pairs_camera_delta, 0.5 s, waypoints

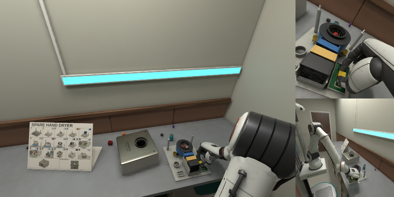R 346 410 799, -17 87 47, -12 -49 86, 3, tips 23 48 176, 29 82 178, 9 63 91, -15 61 80, -31 59 73. Base. Camera 777, 0 -89 -46

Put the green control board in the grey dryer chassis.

position x=-2 y=+14 z=+5 rotation rx=+0.1 ry=+0.2 rz=+0.2 grip=-3 thumb thumb_x=+3 thumb_y=+42 thumb_z=-18 index index_x=+2 index_y=-40 index_z=-21 middle middle_x=+0 middle_y=+1 middle_z=-1 ring ring_x=+0 ring_y=+1 ring_z=-1 little little_x=+1 little_y=-1 little_z=+0 | base forward=+0 left=+0 turn_left=+0.0
